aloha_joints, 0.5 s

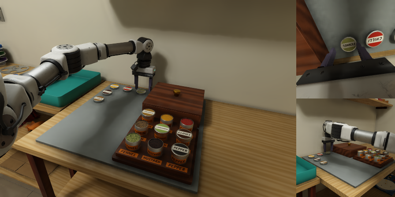R joints -20 95 91 55 85 91 145, 905 -84 905, 0 -1 -100, -1 100 -1, 65. Torso joints 608. Base. Camera 104 -367 1302, 84 26 -48, 32 -94 5
[-0.354, 1.651, 1.595, 0.953, 1.483, 1.596, 2.532, 0.59, 0.608, 0.000, 0.000, 0.000]

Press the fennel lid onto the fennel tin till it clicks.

[-0.384, 1.645, 1.597, 0.984, 1.484, 1.590, 2.531, 0.59, 0.608, 0.000, 0.000, 0.000]
